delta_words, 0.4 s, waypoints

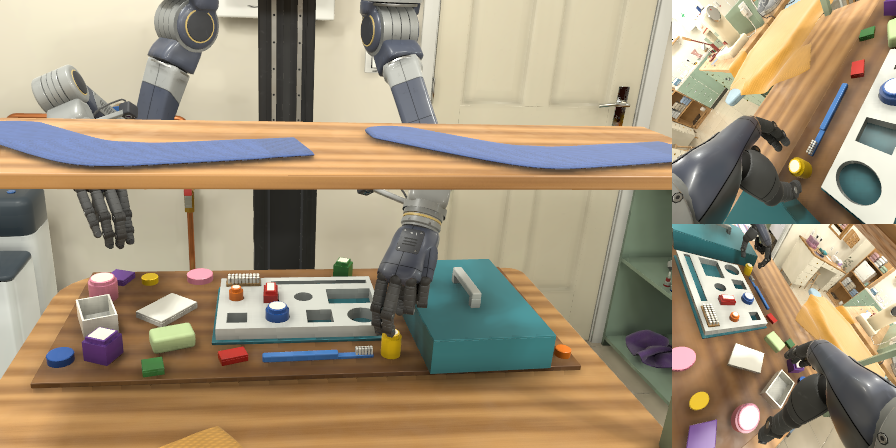R -355 390 976, 0 100 0, 67 0 -74, 96, tips 15 -12 123, 21 106 124, 4 106 125, -13 107 122, -28 104 102. L 103 466 845, 0 100 0, 40 0 92, 51, tips 15 -14 124, 24 -79 125, 7 -80 125, -10 -40 66, -21 -39 59. Base. Camera 541, 1 35 93, 100 -4 0

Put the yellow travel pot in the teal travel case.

R right 0 L down 30 close 15t500492500i500509500m500509500r500500500l500500500 B500500500
